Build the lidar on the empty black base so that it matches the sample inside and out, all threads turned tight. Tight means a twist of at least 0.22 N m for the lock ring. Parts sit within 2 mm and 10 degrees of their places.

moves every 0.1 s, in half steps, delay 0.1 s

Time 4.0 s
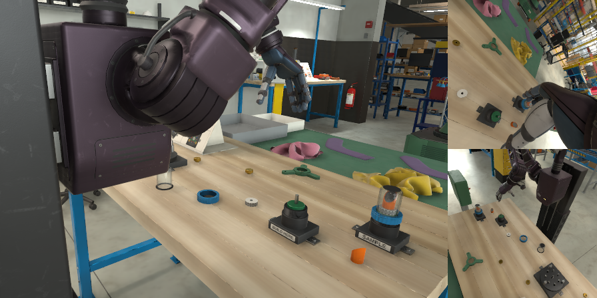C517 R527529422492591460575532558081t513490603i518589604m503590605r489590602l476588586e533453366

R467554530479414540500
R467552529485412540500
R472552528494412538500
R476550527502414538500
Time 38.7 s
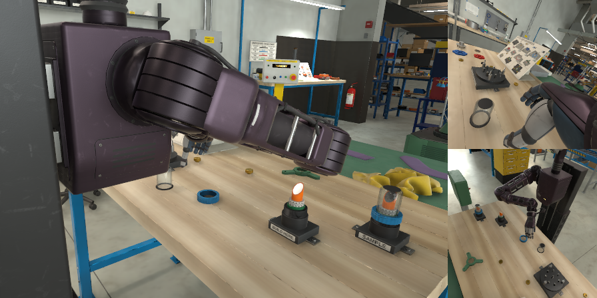C517 R475568456469591527532484593064t513501605i518577605m503577605r489577603l477578591e541540392

R463520523492520537500
R475516514493514525500
R485514508495508517500
R493508504497504510500
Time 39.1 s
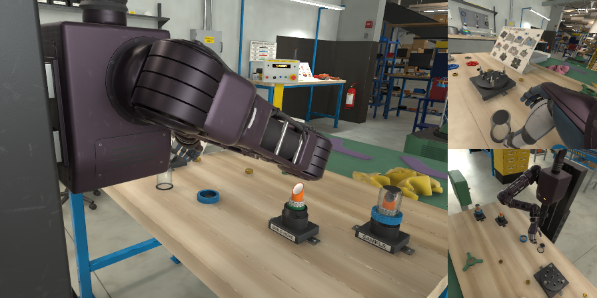C517 R468572460452583527546498589064t513501605i518577605m503577605r489577603l477578591e537546393

hold
hold
R491512504
R483524510
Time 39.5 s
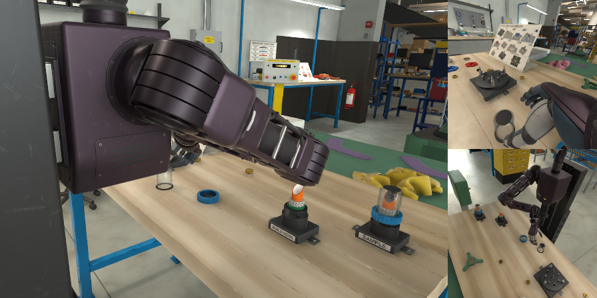C517 R467573461449582527547500588064t513501605i518577605m503577605r489577603l477578591e536548393

R476532512
R474532512
R477528510
R481524509
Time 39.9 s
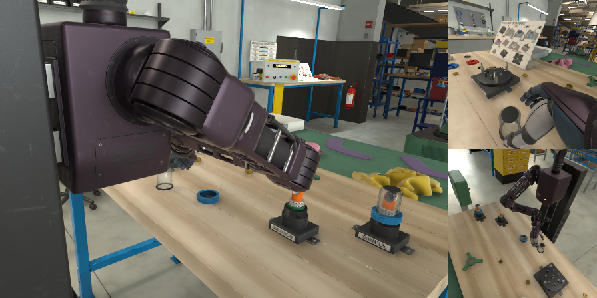C517 R463579463449582527547500588064t513501605i518577605m503577605r489577603l477578591e531552395

R488518507
R491512504
R495506503
hold
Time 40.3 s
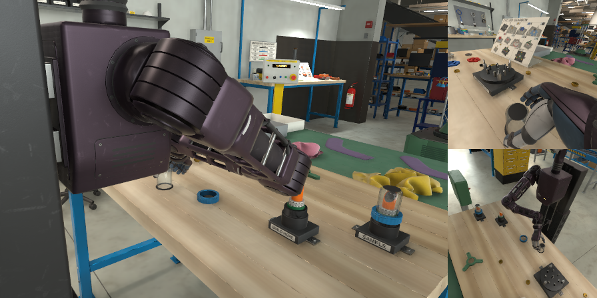C517 R461582464449582527547500588064t513501605i518577605m503577605r489577603l477578591e529554395

hold
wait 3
R501500498
hold
hold
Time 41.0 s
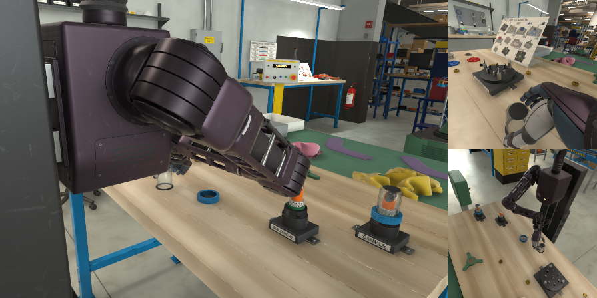C517 R461582464449582527547500588064t513501605i518577605m503577605r489577603l477578591e529554395

hold
R496506501t500506500i500495500m500494500r500495500l500495501
R495510503t500512500i500489500m500488500r500489500l500488501e497500503
R496508501i500489500m500488500r500489500l500488501
R498504499t500511500i500489500m500490500r500489499l499492499
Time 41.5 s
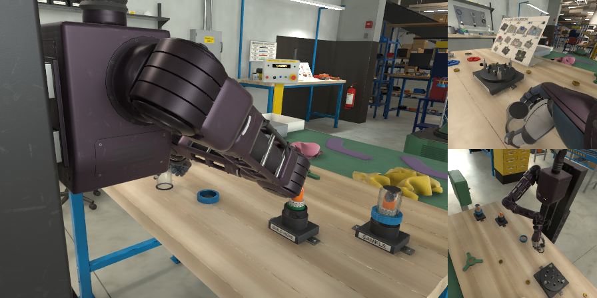C517 R460584465449582527547500588048t513509605i518570606m503569605r489570603l478568593e529554395

Rt500503500i500495500m500495500r500495499l499499499
Rt500499500i500499500m501500500r500495500l500497500
Rt500504499i500498499m500500499
Rt500510498i500496499m500499499
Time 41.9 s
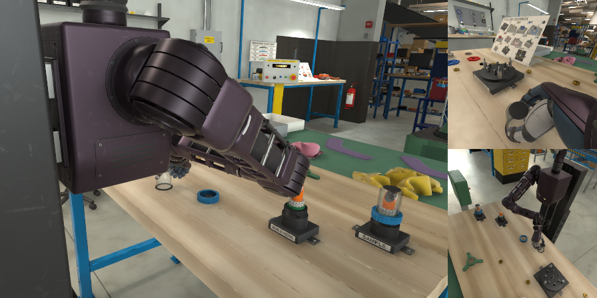C517 R460584464449582527547500588041t513511605i518565605m504565605r490561602l477562592e529554395

Rt500512498i500495499m500497499
hold
Rt500511498i499492499m500495499r500498500l500498500
Rt501511499
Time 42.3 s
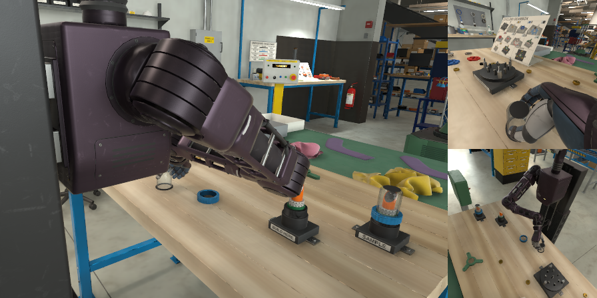C517 R460584464449582527547500588039t513514604i518565605m503565605r490559602l477561592e529554395

hold
hold
hold
R503482497
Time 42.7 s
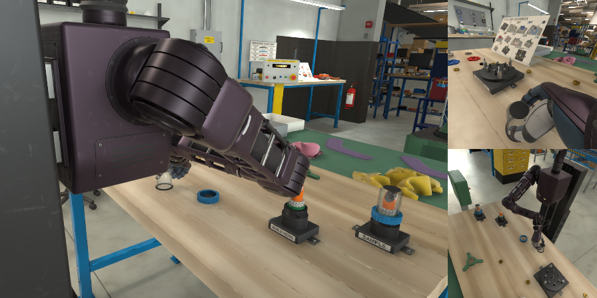C517 R460584464449582527547500588039t513513604i517564605m503564605r490558602l477560592e529554395

R510464492
R535452476
R561452458e562466463
R579452445e578458442
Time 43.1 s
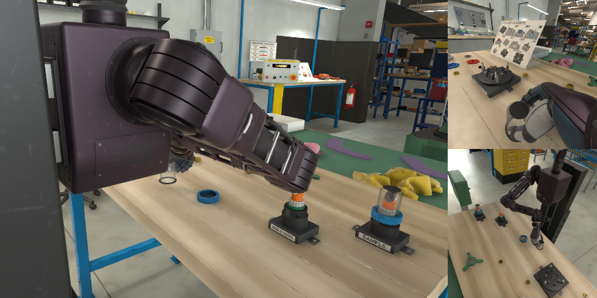C517 R469574458450582527547500588039t513513604i517564605m503564605r490558602l477560592e536550392

R587452439e578456426
R589454437500500500500e575454413
R591458438e570450403
R589460437e562446394
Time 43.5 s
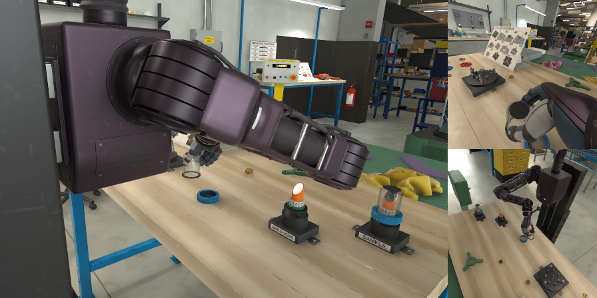C517 R488565446450582528548500588038t513513604i517564605m503564605r490558602l477560592e551540375

R592460436e555442382
R592462436e542440375
R592464436t500512498i500493499e529438369
R591464438e515436367
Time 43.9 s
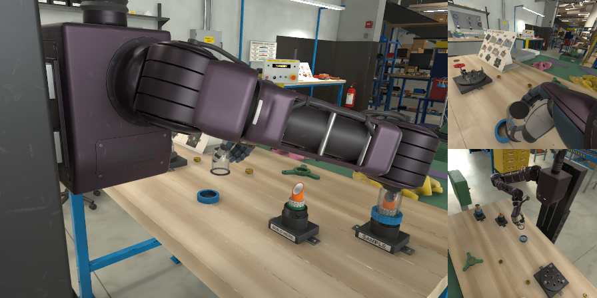C517 R505559434449582528548500588038t513513604i517564605m503564605r490558602l477560592e560528350

R591466438
R594468436
R591472438
R588476441
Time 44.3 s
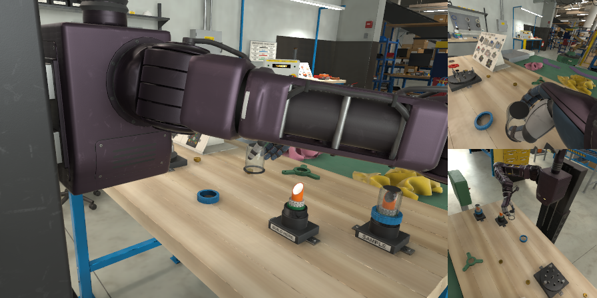C517 R524552420449582528548500588038t513513604i517564605m503564605r490558602l477560592e558517324

R582482443
R569490452
R555500463
R535510476
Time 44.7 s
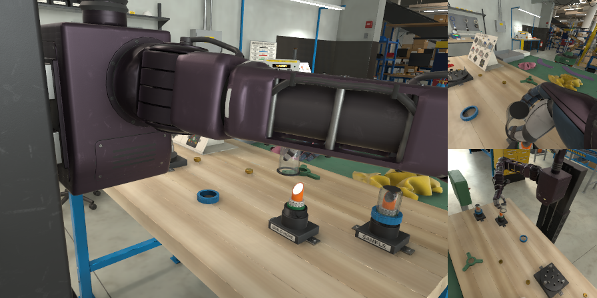C517 R539550410449582528548500588038t513513604i517564605m503564605r490558602l477560592e552514310

R520514487
R505510495
R500504500
hold
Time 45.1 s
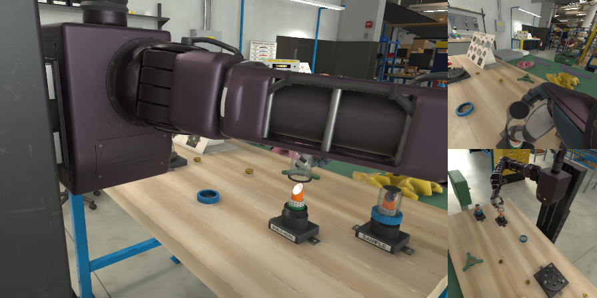C517 R542552408449582527548500588038t513513604i517564605m503564605r490558602l477560592e551515309

hold
hold
hold
R497500503
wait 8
R498516501
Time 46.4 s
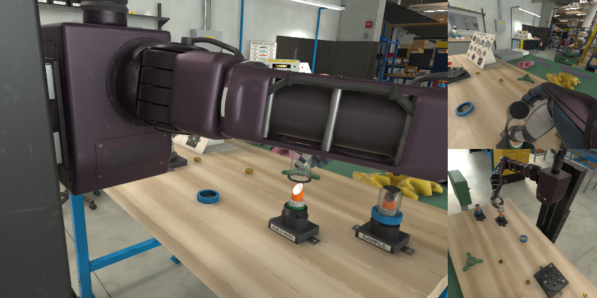C517 R542552409449582527548500588038t513513604i517564605m503564605r490558602l477560592e551515309

R497532503498500499500
R497540503
R498540501
R498538501
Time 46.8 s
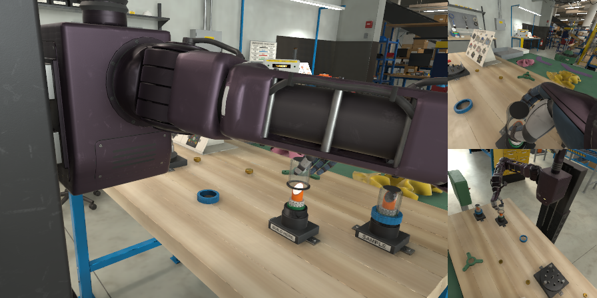C517 R542559409449582527548501588038t513513604i517564605m503564605r490558602l477560592e552517310

R498534501
R498530501
R498524501
R498522501
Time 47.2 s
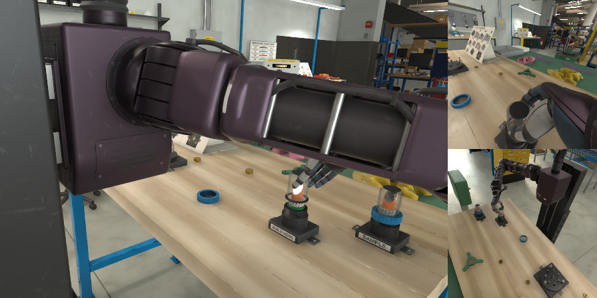C517 R542565409449582527547501588038t513513604i517564605m503564605r490558602l477560592e552519311

R498518499
R498514499
R498508501
R498504501
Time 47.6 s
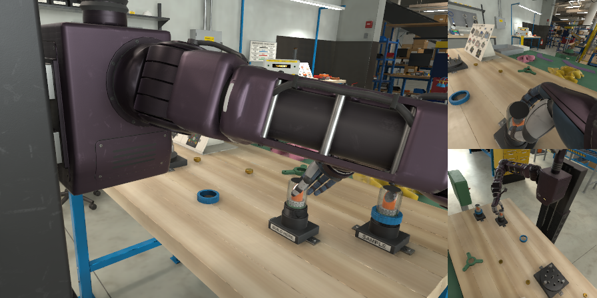C517 R542568409449582527547501588038t513513604i518564605m503564605r490558602l477560592e552520311

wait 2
R498500501t500506499i500496500m500498500
Rt499500500i499500500m499500500
Rt500498500i500502500m500502500r500502500l500502500
R498500501t500496500i500504500m500504500r500505500l500505500
Rt500493500i500507500m501508500r500512500l500513500
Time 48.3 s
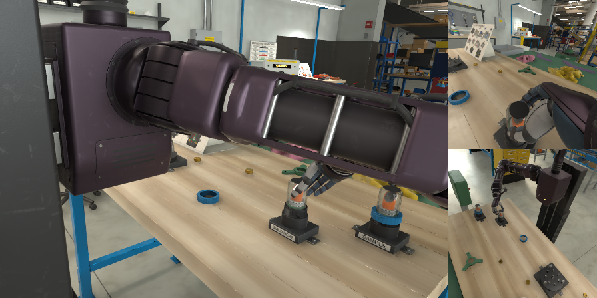C517 R542568409449582527548501588042t513512604i517566605m503565605r490559602l477561592e552520311

Rt500494500m500506500r500512500l500510500
Rt500497500i500503500l500506500
Rl500503499
R502490501t500490500i500511500m500511500r500512500l500509497
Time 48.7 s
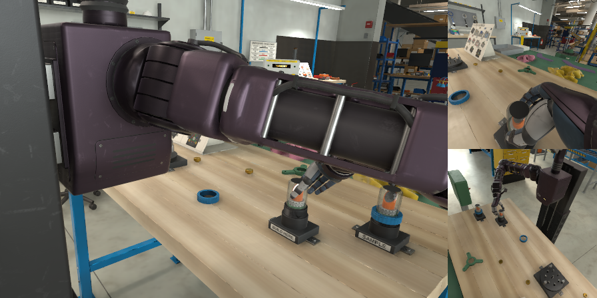C517 R542569409449582527548501588054t513506604i517572605m503572605r489572602l477572592e552520311

R505474497l500510497
R507454496501500496500
R505438497502498492500t500497500l500504498
R486446513510492480500e501480498
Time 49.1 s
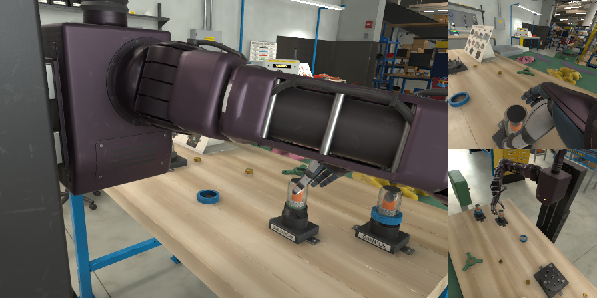C517 R543560408451583527547499588074t513496604i517583605m503582605r489583603l477581589e551517309

R449480536519486462500e509500519
R418510557527480453500e517536538
R409526562533476455500
R411530561533474461500
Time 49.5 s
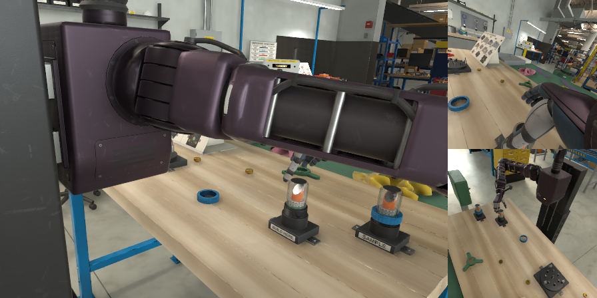C517 R533559416470589535535476591075t513496605i517583605m503583605r489583602l477581589e554523316

R411532561529472469500
R415534562519470476500
R417538563508466479500
R418540565491464479500e516522618
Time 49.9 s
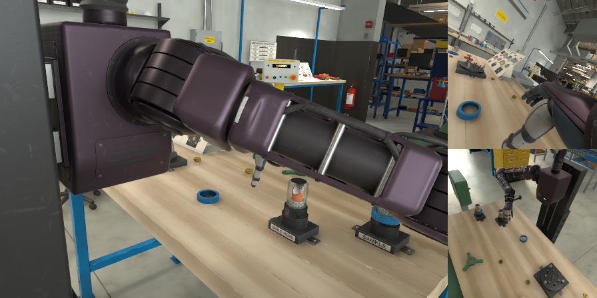C517 R514567430480587544505456590075t513496605i517583605m503583605r489583602l477581589e555538332

R418538565475464477500
R421538564464466474500
R430536554460468473500
R443530543464474474500
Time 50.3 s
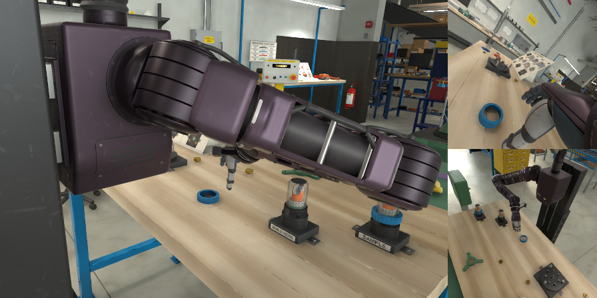C517 R500575441486596524480474594075t513496605i517583605m503583605r489583602l477581589e557534364

R456524532471480478500
R470518521477486484500
R482514514484490490500
R490510508491494494500
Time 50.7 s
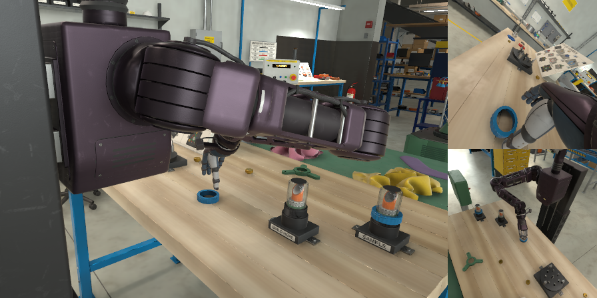C517 R492580446499600502464498593075t513496605i517583605m503583605r489583602l477581589e553528381

hold
hold
hold
hold
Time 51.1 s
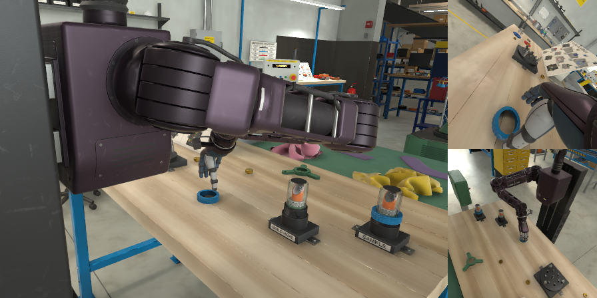C517 R492581447500600500463500593075t513496605i517583605m503583605r489583602l477581589e552528382

R498514499e500502500
R498528499
R500534500
R500532500
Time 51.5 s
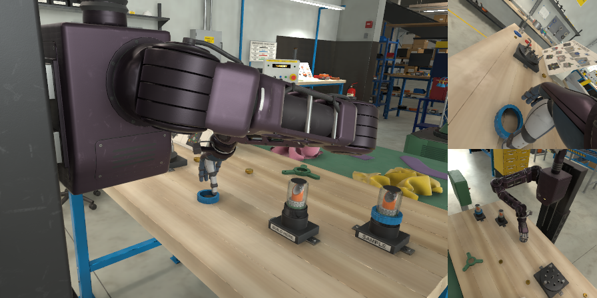C517 R492586447500600500463500593075t513496605i517583605m503583605r489583602l477581589e552530382

R498524499
R498516499
R498508501
hold
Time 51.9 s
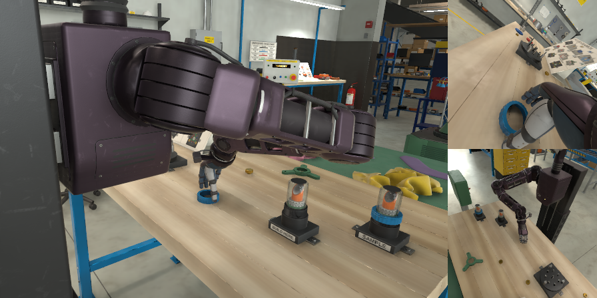C517 R492589447500600500463500593075t513496605i517583605m503583605r489583602l477581589e551533381

hold
R498500499
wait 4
R498500499
hold
hold
hold
R496506499t500512500i500488500m500487500r500489500l499495502
R497510497
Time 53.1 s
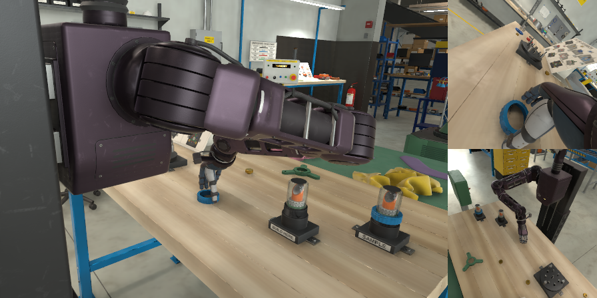C517 R492589446500600500463500593074t513496605i517583605m503582605r489583603l477581589e551533381

R497510497t500510500i500489500r500489500l500494502
Rt500497500i500501500m500499501r500496500l500496500
Rt500506500i500498500m500499500r500496500l500496500
Rt501515500i500493500m501496500l499499499
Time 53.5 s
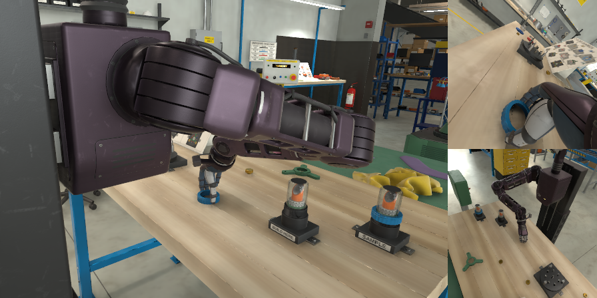C517 R492591446500600500463500593057t513503605i517573606m503573605r490570603l478569593e551534381

Rt501522498i500489500m501494499l499501498
Rm500493499
Rt501520498i500488499m500492499r500498500l499500498
Rm500491499
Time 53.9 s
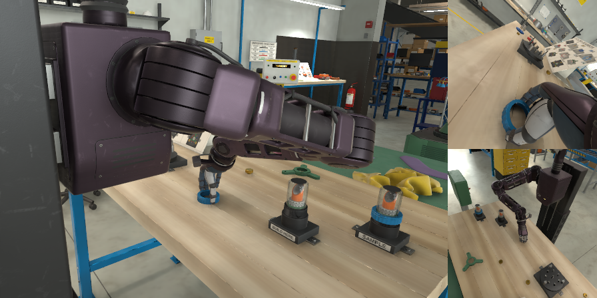C517 R492591446500600500463500593054t513507605i518573606m503573605r490568603l477569592e551534381

hold
Ri499488499
hold
R498488501500498500500
R498470499500492500500
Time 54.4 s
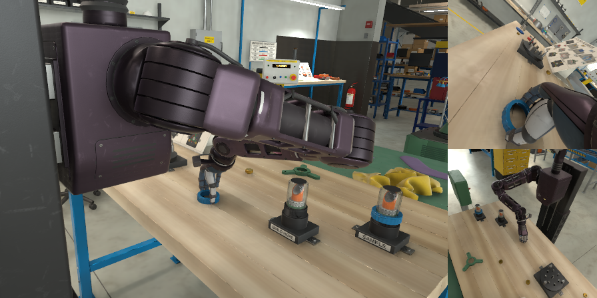C517 R492589446500600500462500592053t513507605i518572605m503572605r489567603l476568591e551534381

R508450492498478499500
R524434480498456499500
R542428468498440499500
R555430459500436500500
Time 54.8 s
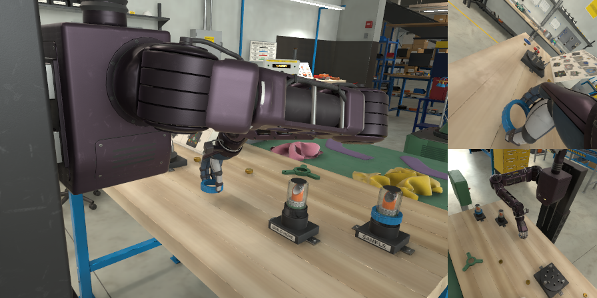C517 R498577441501600499434501576053t513507605i518572605m503572605r489567603l476568591e556517378

R564434455500434500500
R569438450499430502500
R573442443499426502500t499520498
R574448439499426502500
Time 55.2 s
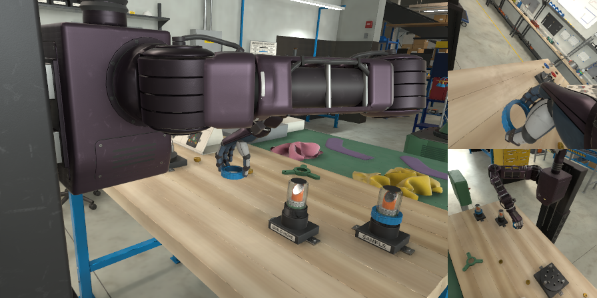C517 R513564430500600501407500536053t513507605i518572605m503572605r489567603l476568591e560510365

R576454440498424501500
R579458438498424499500
R579464438498426499500
R576474440498430499500e486376505
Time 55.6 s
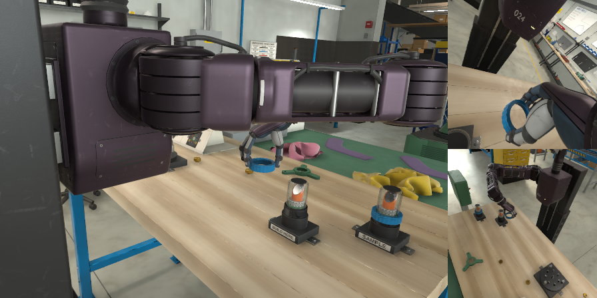C517 R529557418499600501401500484053t512506605i518572605m503572605r489567603l476568591e561508360

R570482446498436499500e469340525
R562490455499448498500e460368533
R547500465499460498500e464416532
R529512477499472498500e479460525
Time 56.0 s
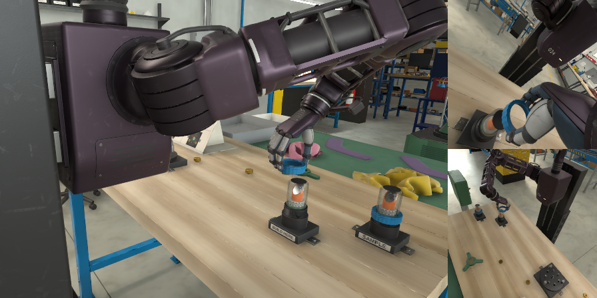C517 R540556410500600501411500455053t512506605i518572605m503572605r489567603l476568591e555483365

R514514487498482499500e489486518
hold
hold
hold
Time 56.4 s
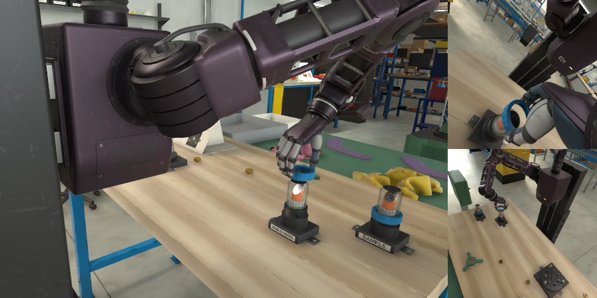C517 R542557408500600500415500448053t512506605i518572605m503572605r489567603l476568591e553481367

R498500499t501520498
hold
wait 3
R496514501e506514500
R495530503e512530501
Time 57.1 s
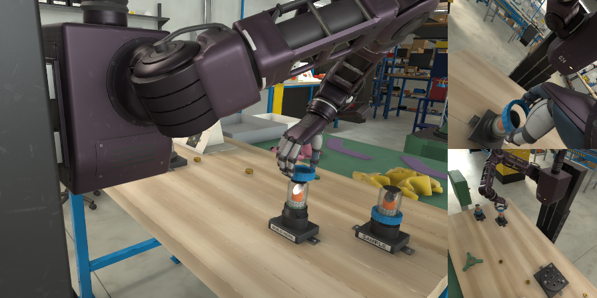C517 R542560408500600500415500448053t512506605i518572605m503572605r489567603l476568591e554482367

R495540503e512534503
R498542501
R498540501
R498534499
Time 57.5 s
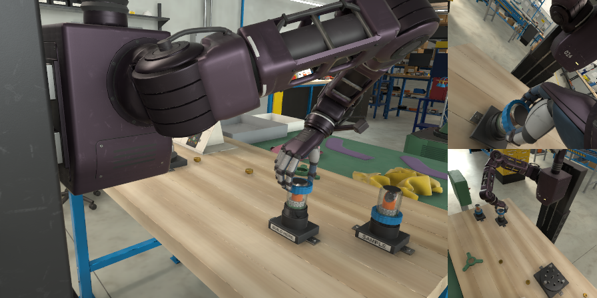C517 R542567409500600500415499448053t512506605i518572605m503572605r489567603l476568591e556489369

R496530499
R496528499
R498524501e506524500
R498522501e507524498
